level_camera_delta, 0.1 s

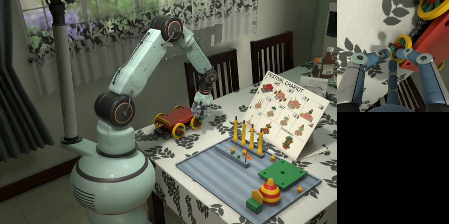R 111 864 1569, -13 97 19, -62 -23 75, 15, tips 0 -16 146, 14 8 146, -14 8 146. Base. Camera 961, -3 47 88, 100 6 0

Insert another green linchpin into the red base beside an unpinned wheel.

R505495490499506500501t500501500i500500500m500500500
